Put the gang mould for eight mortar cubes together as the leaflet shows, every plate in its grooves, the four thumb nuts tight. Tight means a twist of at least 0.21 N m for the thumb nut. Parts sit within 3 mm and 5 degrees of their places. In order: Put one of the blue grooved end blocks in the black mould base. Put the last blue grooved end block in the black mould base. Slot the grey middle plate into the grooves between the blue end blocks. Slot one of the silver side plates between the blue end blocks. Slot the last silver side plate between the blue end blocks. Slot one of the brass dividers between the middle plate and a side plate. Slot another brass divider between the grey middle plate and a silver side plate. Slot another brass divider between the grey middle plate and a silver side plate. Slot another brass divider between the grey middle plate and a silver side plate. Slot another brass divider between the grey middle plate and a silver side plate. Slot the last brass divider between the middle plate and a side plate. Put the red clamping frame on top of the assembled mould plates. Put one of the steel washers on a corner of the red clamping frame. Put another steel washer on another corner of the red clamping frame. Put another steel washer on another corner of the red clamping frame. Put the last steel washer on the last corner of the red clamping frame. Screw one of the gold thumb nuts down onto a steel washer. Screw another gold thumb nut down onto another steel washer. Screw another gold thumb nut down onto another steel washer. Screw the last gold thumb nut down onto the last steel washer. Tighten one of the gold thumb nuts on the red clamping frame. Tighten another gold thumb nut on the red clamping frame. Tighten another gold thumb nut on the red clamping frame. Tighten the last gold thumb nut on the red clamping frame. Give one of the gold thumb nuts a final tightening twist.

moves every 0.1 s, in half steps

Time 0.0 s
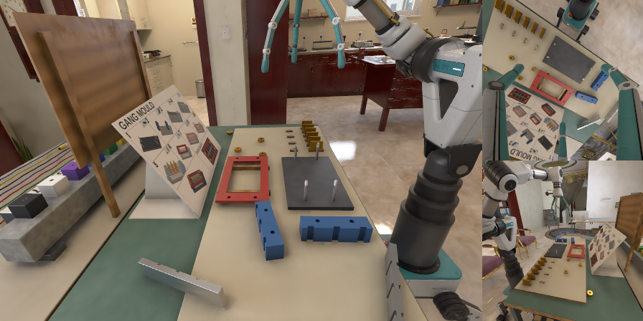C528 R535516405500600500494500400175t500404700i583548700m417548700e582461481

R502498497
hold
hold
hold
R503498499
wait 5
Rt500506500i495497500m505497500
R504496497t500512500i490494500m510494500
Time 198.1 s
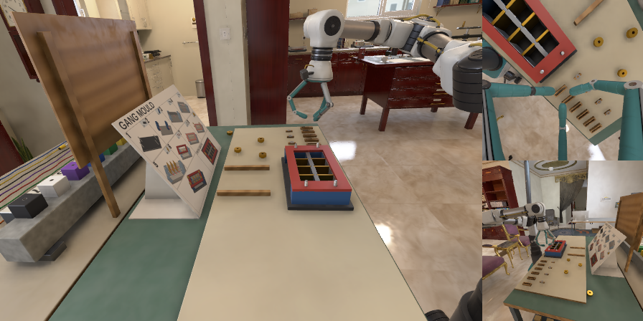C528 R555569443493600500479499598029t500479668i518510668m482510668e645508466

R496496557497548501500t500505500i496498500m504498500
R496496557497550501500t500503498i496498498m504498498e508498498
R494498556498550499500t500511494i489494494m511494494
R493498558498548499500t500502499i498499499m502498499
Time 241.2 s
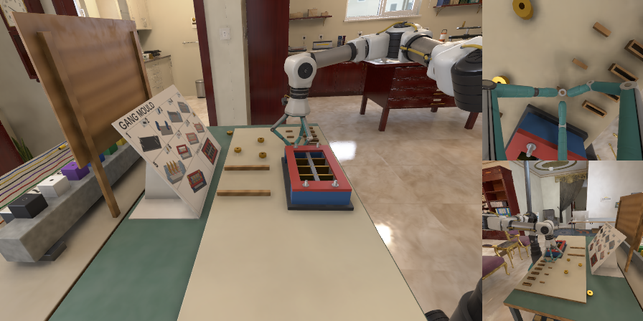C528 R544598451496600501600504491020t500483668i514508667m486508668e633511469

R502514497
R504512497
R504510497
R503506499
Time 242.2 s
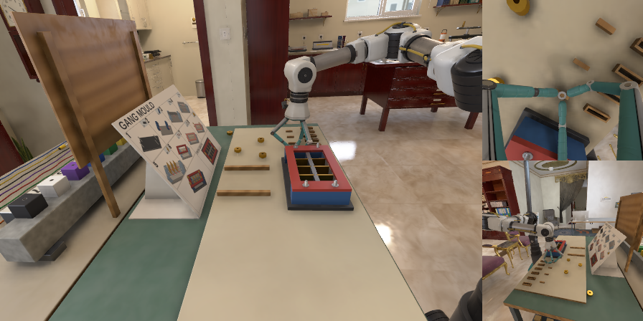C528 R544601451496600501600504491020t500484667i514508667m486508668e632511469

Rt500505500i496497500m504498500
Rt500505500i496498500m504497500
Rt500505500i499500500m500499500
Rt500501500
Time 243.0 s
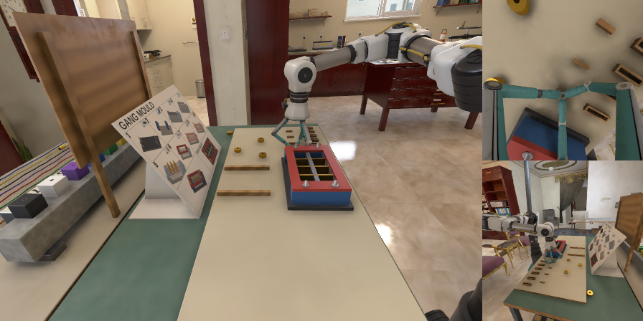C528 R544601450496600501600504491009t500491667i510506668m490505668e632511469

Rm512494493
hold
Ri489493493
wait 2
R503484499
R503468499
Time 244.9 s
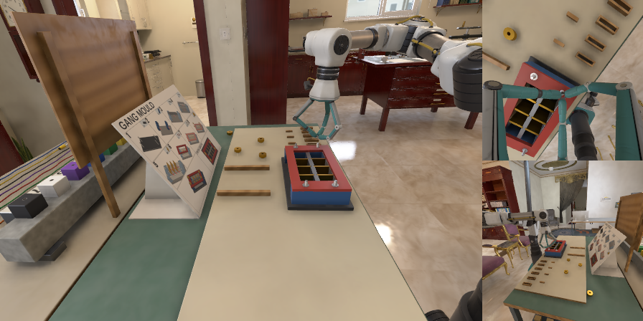C528 R558581428495600500600505491009t500491667i510506668m490506668e641508467

R510518487
hold
hold
hold
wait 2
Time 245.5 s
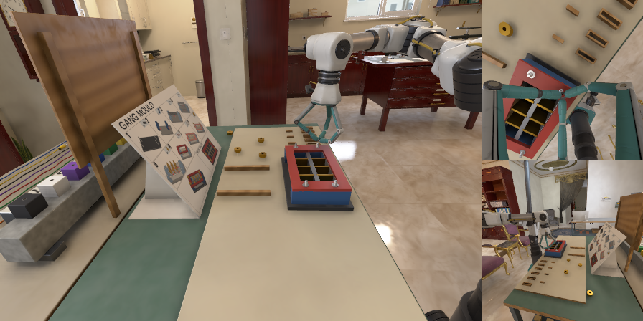C528 R558583427495600500600505491009t500491667i510506668m490506668e641508467

hold
Rm513496493
hold
hold
R499500497
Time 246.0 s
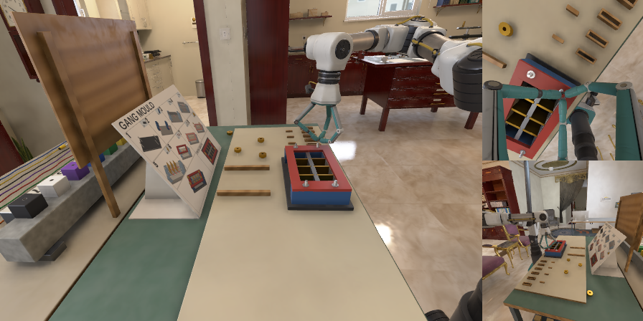C528 R558583427495600500600505491009t500491667i510506668m490506668e641508467

R497502496
R498504495503500499500
R498504495
R500504496
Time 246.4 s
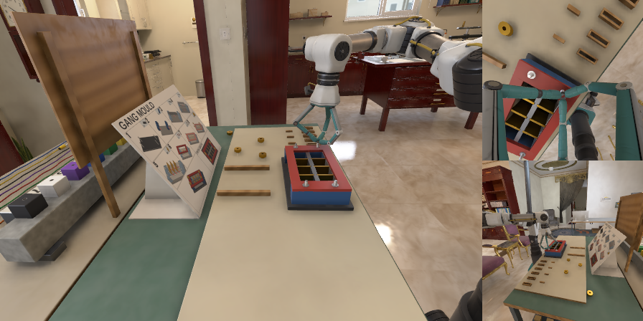C528 R558584427496600501600504491009t500491667i510506668m490506668e640509467

R499506497
R501508498
R501508498
R502510497
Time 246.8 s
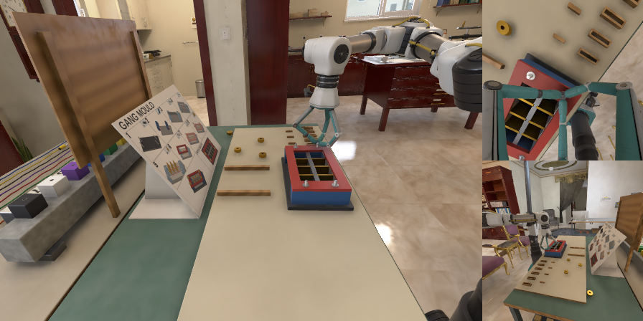C528 R557586427496600501600504491009t500491667i510506668m490506668e639509467

R504510497
R504510497
R503508499
R501506498i487494493
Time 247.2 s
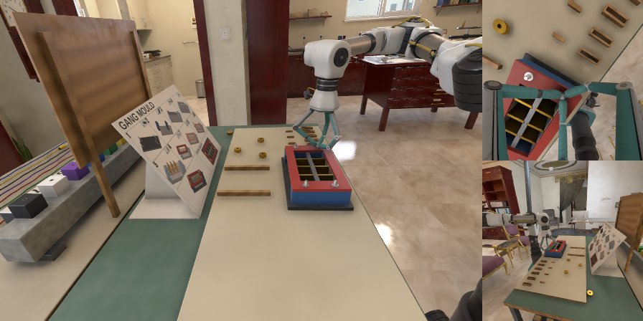C528 R557588427496600501600504491009t500491667i510505668m490506668e639509467

R501504498
hold
hold
R504498497
hold
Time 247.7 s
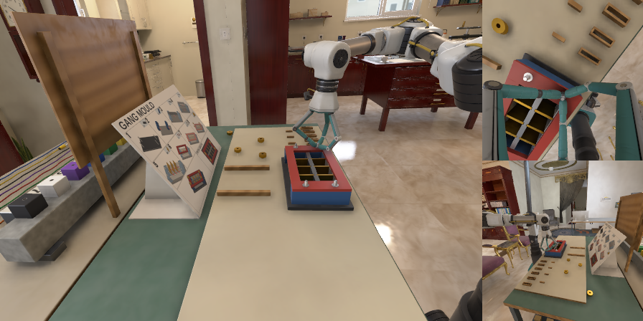C528 R557588427496600501600504491009t500491667i510506668m490506668e639509467

hold
R502496497t500504498i493497497m507497497
Rt500501500i499500500m501500500
Rt500499500i501500500m499500500
Rt500498500i502501500m498501500
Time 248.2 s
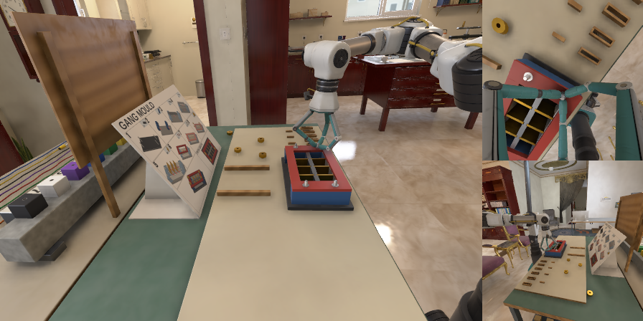C528 R557588427496600501600504491010t500490667i510506668m490507668e639509467

Rt500497500i503502500m497502500
Rt500496500i503502500m497502500
Rt500496500i503502500m497501500
hold
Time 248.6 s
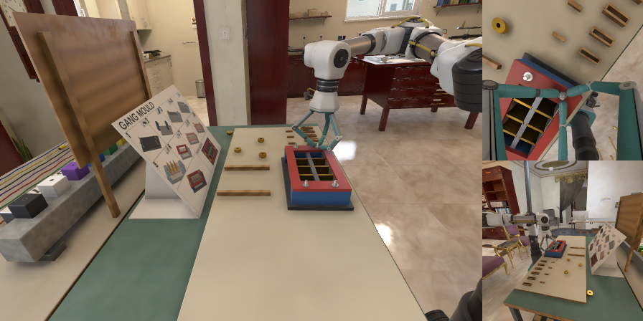C528 R557588426496600501600504491017t500486667i513507668m487508668e639509467

hold
Rt500499500
R503488499
R503474499
R501456498i499500499
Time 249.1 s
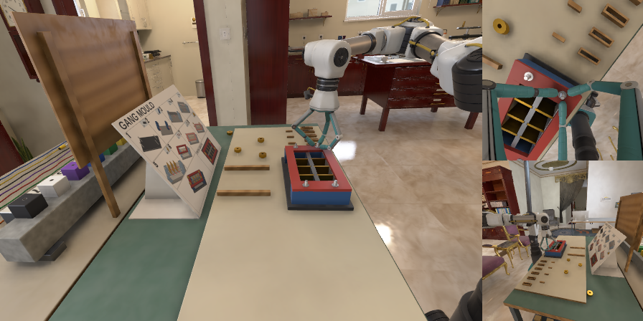C528 R557587427496600501600504491021t500484667i515508668m486508668e639509467

R502442497
R501440498
R504444497
R503458499e502506501
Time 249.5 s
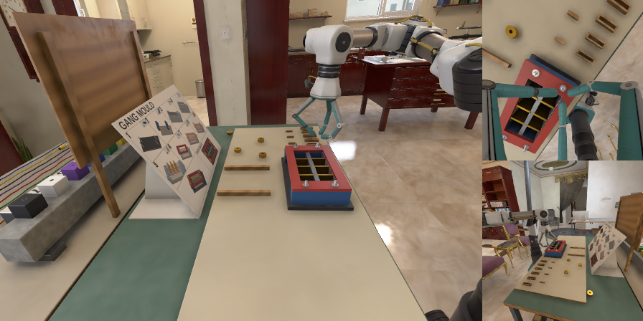C528 R557579427495600501600505491020t500484667i514508667m486508668e640508467

R502474497
hold
hold
hold
Rt500499501i500500501
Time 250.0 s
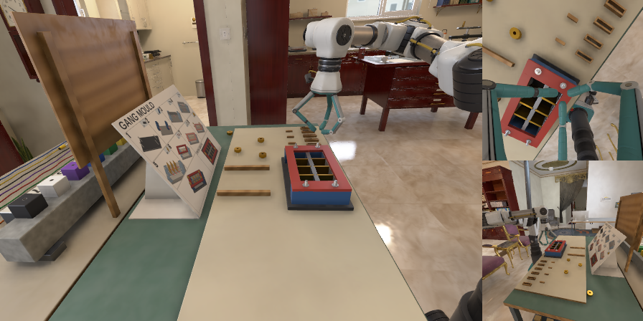C528 R557575427496600501600504491020t500484667i514508667m486508668e639509467

Rt500490511i508504511m493504510
Rt500466527i528516527m472516526
Rt500440530i552530530m448530530
Rt500441518i556533518m443533518
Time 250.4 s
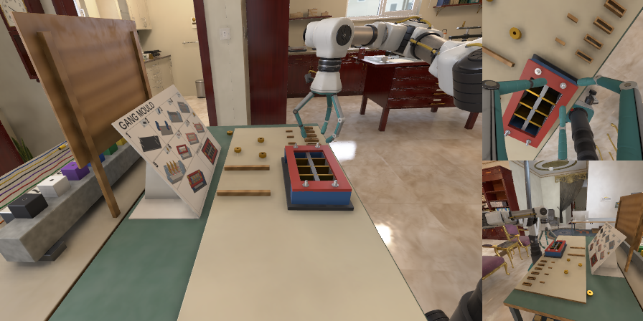C528 R557575427496600501600504491095t500445696i546526696m454527696e639509467

Ri536521504
Rt500482499i516509499m485509499
Ri504502499
Rt500496499
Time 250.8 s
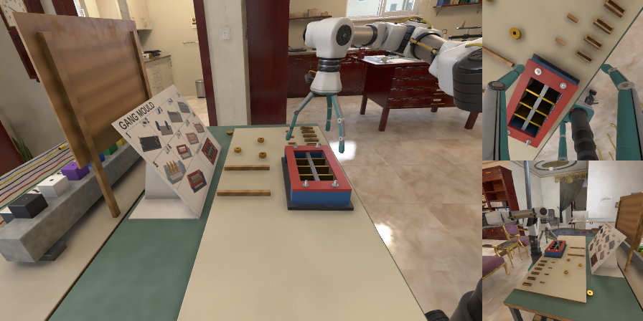C528 R557575427496600501600504491175t500404700i583548700m417548700e639509467

R503494499
R503484499
R501472498
R502460497
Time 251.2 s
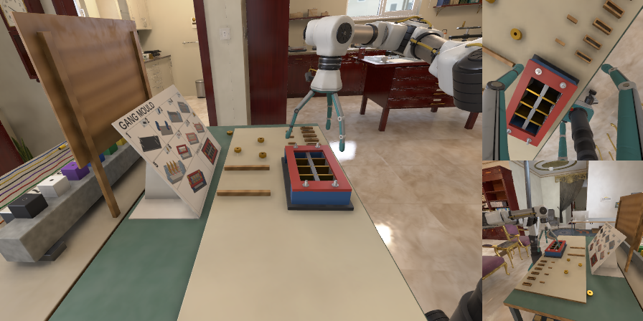C528 R558573427496600501600505491175t500404699i583548700m417548700e639509467

R502458497
R502466497
hold
hold
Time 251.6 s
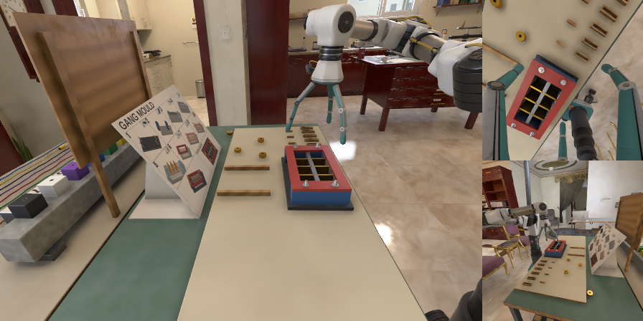C528 R558568427496600501600505491175t500404699i583548700m417548700e638509468

hold
hold
B499497500
B497487500
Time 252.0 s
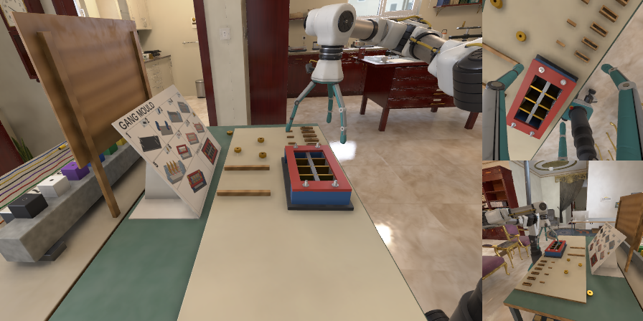C528 R558567427496600501600504491175t500404699i583548700m417548700e638509468

B494473500
B491459499
B489450499
B488445499
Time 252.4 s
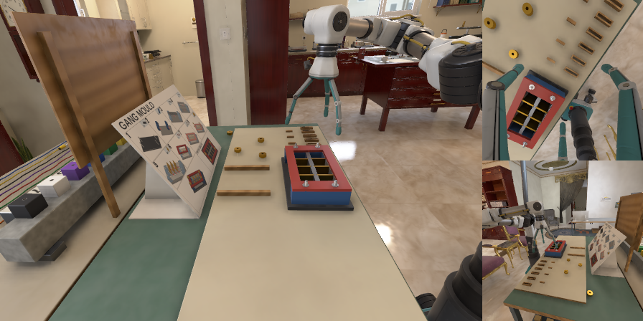C528 R560567442496600502600504491175t500404699i583548700m417548700e641509483

B488446499
B489452499
B491461500
B493473500
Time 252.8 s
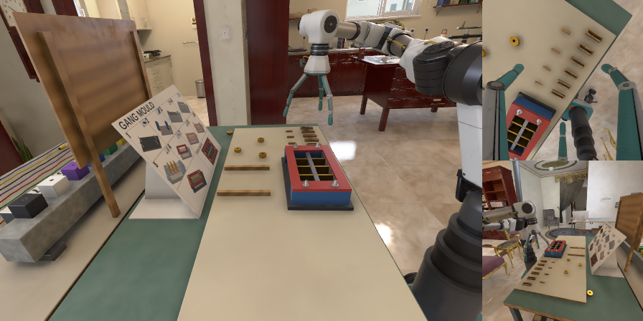C528 R562568467496600500599504491175t500404699i583548700m417548700e642509505

B496487500
R503492486
hold
hold
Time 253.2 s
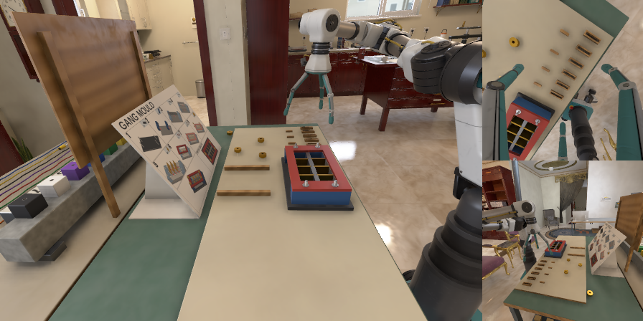C528 R562567466496600501600505491175t500404699i583548700m417548700e642509508

hold
hold
hold
hold
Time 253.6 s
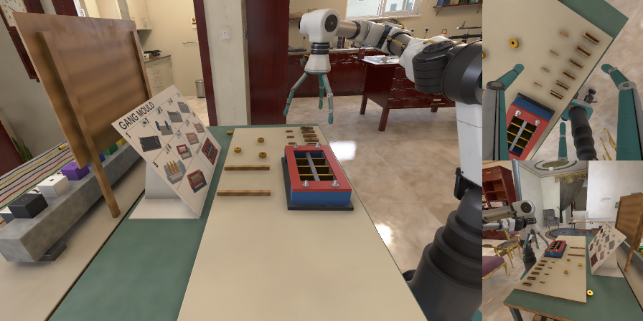C528 R562568468496600501600504491175t500404699i583548700m417548700e643509508

hold
hold
R489484503500490500500t500501500i499499500m501499500
R475474511500480500500t500507500i494497500m506496500
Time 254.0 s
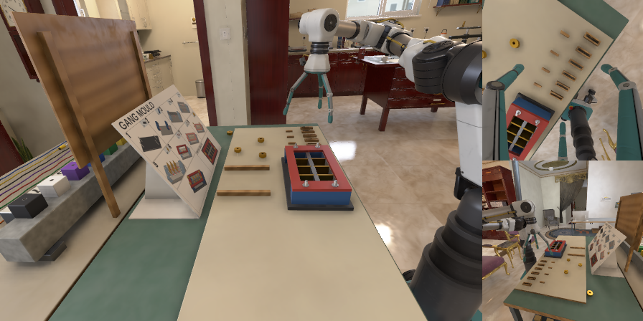C528 R561567468496600501600504494175t500405699i582548700m418548700e642509508

R456470521501468498500t500512500i490494500m510494500
R441474527503460499500t500512500i490494500m509495500
R432480531503454499500t500512500i491494500m509495500
R430486532503452499500t500512500i491495500m509495500
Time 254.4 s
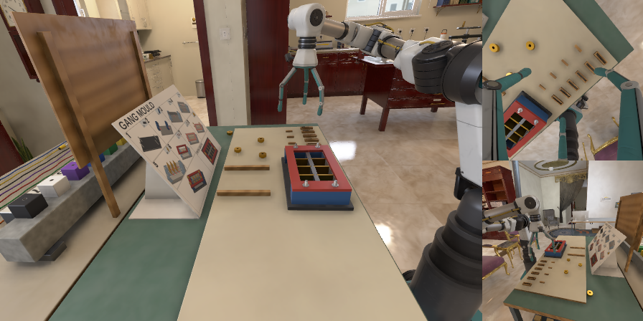C528 R551563473496600500598503517146t500422700i569539700m431540700e633512510

R429490533503452499500t500511500i491495500m509495500
R429494533503452499500t500512500i491495500m509495500
R429496533503452499500t500512500i491495500m509495500
R429496533503452499500t500512500i491495500m509495500
